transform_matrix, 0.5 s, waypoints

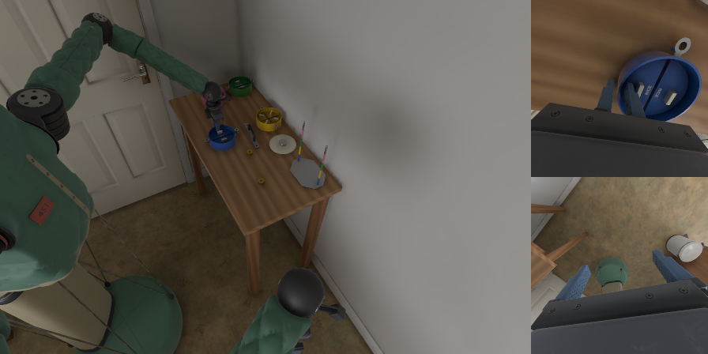R 761 -307 326, 0 0 -100, 0 -100 0, 110. L 524 696 45, 1 0 -100, 42 -91 0, 20. Base. Camera 672 -508 1129, 5 63 -78, 100 -6 2
right matrix: 1.000 0.000 -0.002 0.761 0.000 -1.000 -0.002 -0.307 -0.002 0.002 -1.000 0.326; gripper: 0.110
left matrix: 0.909 0.416 0.005 0.524 0.416 -0.909 0.001 0.696 0.005 0.001 -1.000 0.045; gripper: 0.020
base: 0.000 0.000 0.000

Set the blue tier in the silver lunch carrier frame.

right matrix: 1.000 -0.001 -0.001 0.760 -0.001 -1.000 -0.001 -0.307 -0.001 0.001 -1.000 0.326
left matrix: 0.909 0.416 0.000 0.524 0.416 -0.909 -0.002 0.696 -0.001 0.001 -1.000 0.043; gripper: 0.000
